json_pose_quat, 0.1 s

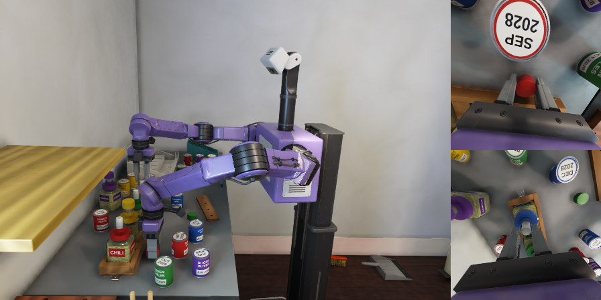R 618 -30 174, 0 0 -100, -98 20 0, 27. L 553 267 27, 0 0 -100, 13 99 0, 39. Base. Camera 476 1222 627, -15 -95 -26, -99 14 4
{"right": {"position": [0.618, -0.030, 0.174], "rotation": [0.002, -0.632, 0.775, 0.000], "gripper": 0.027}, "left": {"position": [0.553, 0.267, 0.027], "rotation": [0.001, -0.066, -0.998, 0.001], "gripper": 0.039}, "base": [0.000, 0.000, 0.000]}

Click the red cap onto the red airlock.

{"right": {"position": [0.610, -0.042, 0.197]}, "left": {"position": [0.552, 0.266, 0.073], "gripper": 0.028}}
